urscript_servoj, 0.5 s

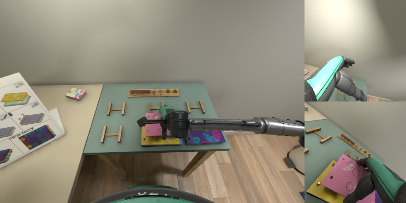R joints 60 42 -93 124 17 -79 91, 386 -49 63, 3 5 -100, 100 1 3, 96, tips 15 -16 121, 22 111 122, 4 109 124, -12 110 119, -27 99 105. L joints 73 38 -29 121 62 -91 107, 465 58 530, 24 -82 -51, -92 -35 14, 96, tips 15 12 123, 21 -106 124, 4 -106 125, -13 -107 122, -28 -104 102. Torso joints 333. Base. Head 0 48. Camera 98 0 565, 64 0 -77, 0 -100 0
servoj([1.0496, 0.7321, -1.6217, 2.1654, 0.3016, -1.3834, 1.5843]) # right
rq_move(0) # right
set_thumb([0.015, -0.016, 0.121]) # right
set_index([0.022, 0.111, 0.122]) # right
set_middle([0.004, 0.109, 0.124]) # right
set_ring([-0.012, 0.110, 0.119]) # right
set_little([-0.027, 0.099, 0.105]) # right
servoj([1.2717, 0.6657, -0.5015, 2.1206, 1.0775, -1.5814, 1.8664]) # left
rq_move(0) # left
set_thumb([0.015, 0.012, 0.123]) # left
set_index([0.021, -0.106, 0.124]) # left
set_middle([0.004, -0.106, 0.125]) # left
set_ring([-0.013, -0.107, 0.122]) # left
set_little([-0.028, -0.104, 0.102]) # left
set_torso([0.333])
set_base([0.000, 0.000, 0.0000])
set_head([-0.0016, 0.8336])

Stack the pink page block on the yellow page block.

servoj([1.0146, 0.7558, -1.6516, 2.1941, 0.2489, -1.3792, 1.6075]) # right
set_thumb([0.014, -0.003, 0.125]) # right
set_index([0.021, 0.099, 0.126]) # right
set_middle([0.005, 0.102, 0.125]) # right
set_ring([-0.012, 0.106, 0.120]) # right
set_little([-0.028, 0.101, 0.104]) # right
servoj([1.2742, 0.6645, -0.5020, 2.1196, 1.0775, -1.5831, 1.8671]) # left
set_base([0.000, 0.000, -0.0001])
set_head([-0.0046, 0.8327])
